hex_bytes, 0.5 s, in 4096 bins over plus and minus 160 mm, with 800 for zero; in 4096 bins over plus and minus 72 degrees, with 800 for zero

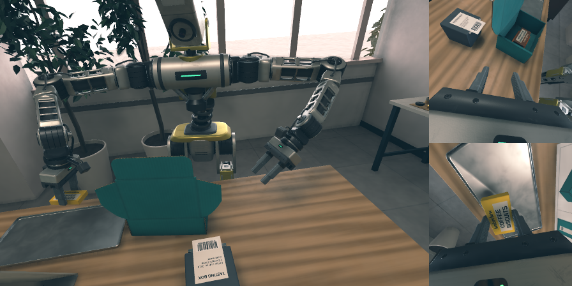R -491 449 528, -18 98 0, -5 -1 -100, 49. L 120 426 556, -72 65 -25, -33 0 94, 50. Base. Camera 584, -3 48 88, 100 6 0

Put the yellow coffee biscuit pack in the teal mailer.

DE35715B67FD7FA7EB9668008008008008008008BF800800800
